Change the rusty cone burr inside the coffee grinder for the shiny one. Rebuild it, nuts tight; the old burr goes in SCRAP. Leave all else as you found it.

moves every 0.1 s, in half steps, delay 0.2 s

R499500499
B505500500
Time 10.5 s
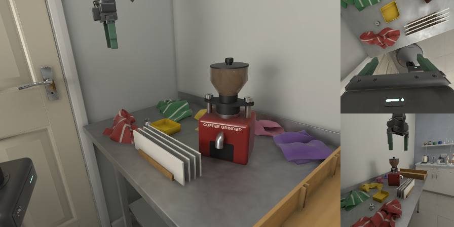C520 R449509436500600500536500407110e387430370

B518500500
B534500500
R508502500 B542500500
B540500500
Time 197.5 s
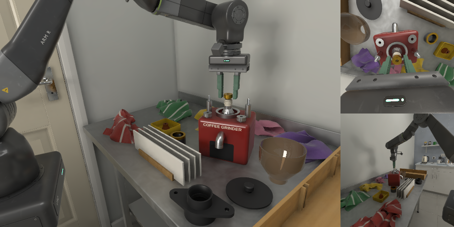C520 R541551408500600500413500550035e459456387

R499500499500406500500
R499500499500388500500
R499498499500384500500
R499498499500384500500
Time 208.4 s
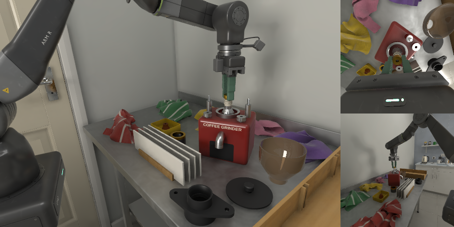C520 R542552407499600500504500400025e459456387

R497496500500604500500
R497496500500604500500
R497496500500604500500
R499496499499598499500
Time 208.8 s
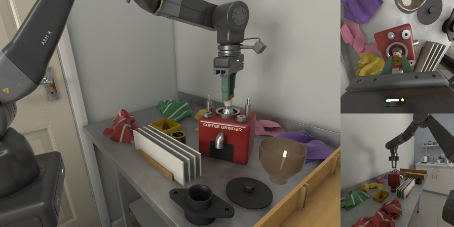C520 R542552408499600500431499428025e459456387

R499496499499592499500
R499498499500584500500
R497498497500576500500
R497498497500576500500
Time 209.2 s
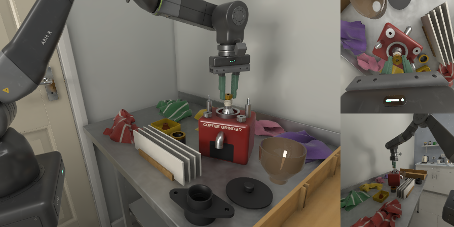C520 R542551408500600500400500493025e459456387

R497498500500572500500
R497498500500564500500
R497498500500554500500
R497498500500536500500
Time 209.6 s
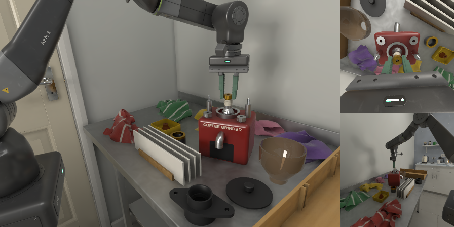C520 R542551407500600500412500547025e459456387

hold
hold
R497498500500502500510
hold
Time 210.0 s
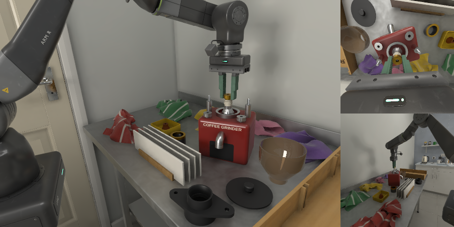C520 R542551407500600500426500567025e459456387

hold
hold
hold
hold
R499494499
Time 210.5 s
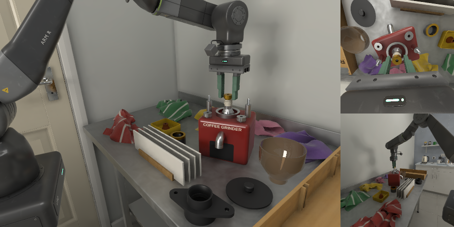C520 R541551408500600500426500568035e459456387

R499474499
R497450500501498499500
R491428503501484499500
R484420506500468500534
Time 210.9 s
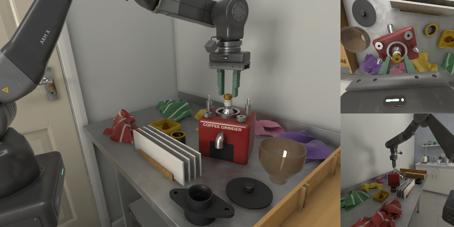C520 R542548408500600500426500568035e458455387

R474446510500442500500
R464484514500420500500
R457518518499406501500
R455534520499398501500
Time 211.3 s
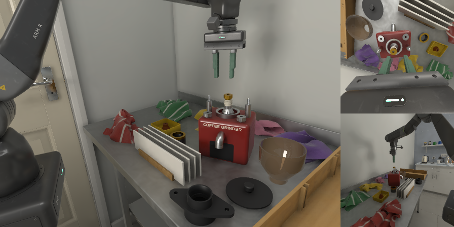C520 R537535409500600501408500539035e452450385

R455544520500396500500
R454544521500396500500
R454544521500394500500
R455544520501394501500
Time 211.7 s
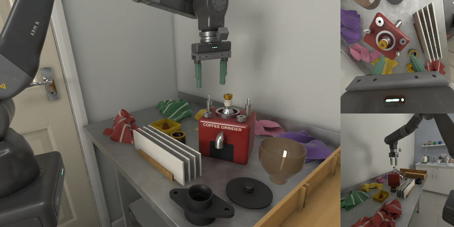C520 R528543414500600500407500464069e448448387

R454546518501396501500
R454546518500396500500
R455544520500396500500
R455544520500396500500
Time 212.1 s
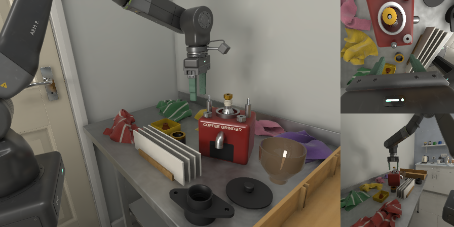C520 R518553419499600500461500408069e445447390

R455544520500394500500
R455546520500396500500
R457554518500400500500
R460562518500408500500
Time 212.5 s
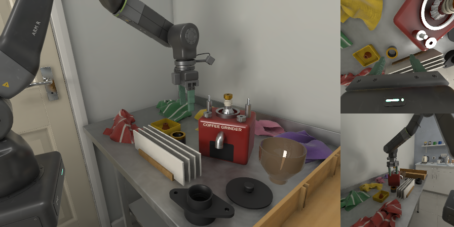C520 R510562423500600499530500404069e442447393

R470568512500430500500
R481570506500456500500
R491562503500478500500
R496550501500492500500
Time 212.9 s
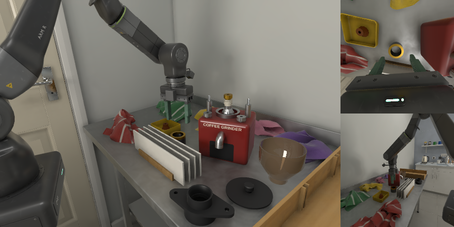C520 R501578427500600499584499446069e443450399

R496526498
R497506497
R499498499501500499500
hold
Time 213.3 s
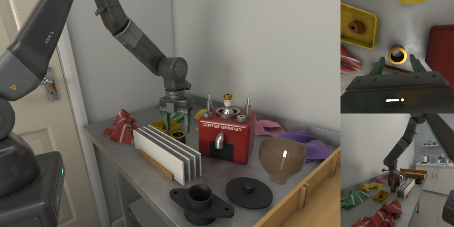C520 R500587427500600499588499452069e447456404

hold
R499516499501500501500
R499534499
R500540497
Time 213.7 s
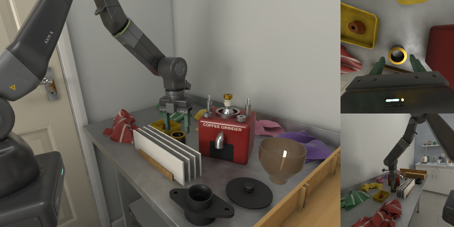C520 R500587427500600499588499452069e447456404

R499536499
R499520499
R499506499
hold
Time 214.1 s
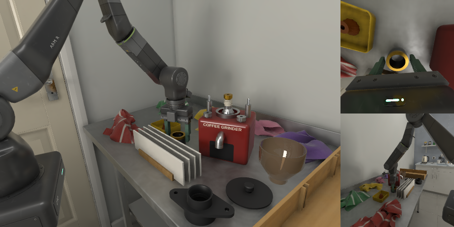C520 R500596427500600500588500452069e451460407

R499498499500500500479
hold
hold
hold
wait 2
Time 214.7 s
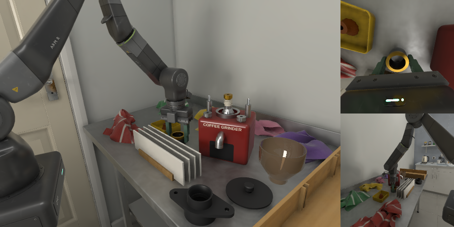C520 R500596427500600500588500452058e452461407

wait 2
R499474499
R499446499
R499416499501500499500
R499396499
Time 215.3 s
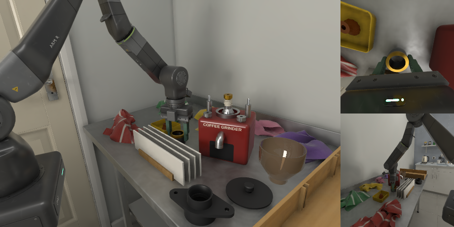C520 R501592427500600500588500452058e451460406

R500388497
R506390495
R516394491
R527398485
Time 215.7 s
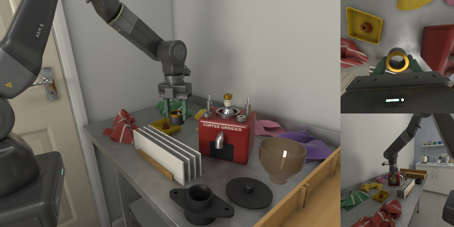C520 R501571427500600500588500452058e442449398

R545408478
R558418471500502500500
R571434464
R581448461
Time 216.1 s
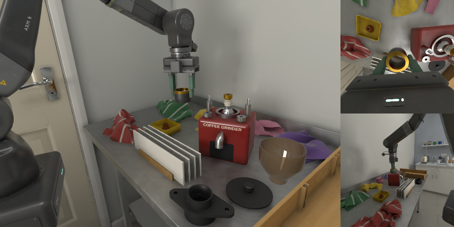C520 R508550423500600500588500452058e436443390

R588464457
R591474454
R585484456
R575492463
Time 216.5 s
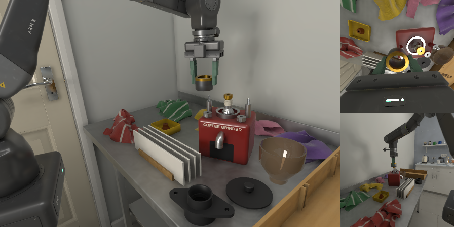C520 R527540415499600500587501452058e444446387

R550510475
R525524485
R506516495
R499502499
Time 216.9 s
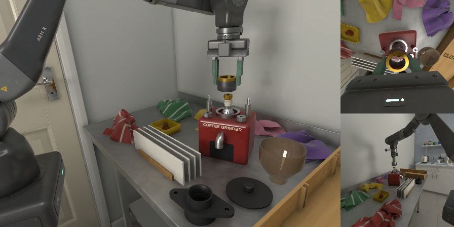C520 R541541408499600500587501451058e455453386

hold
hold
R499516501
R499536501
R499550501
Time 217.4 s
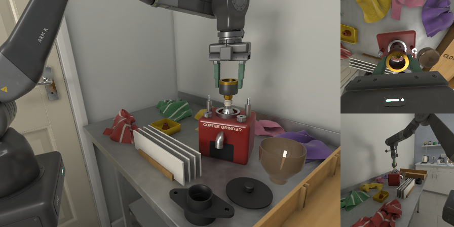C520 R542543407500600500587500452058e456454386

R497550500
R496540498
R499526499
R499518499
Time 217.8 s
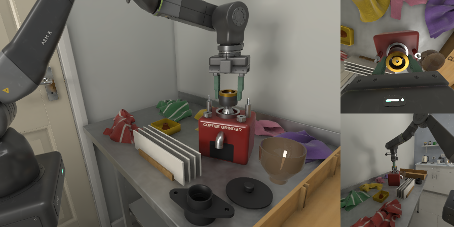C520 R542553408500600500587500451058e459457387

R499516499
R499514499
R499510499
R497504500
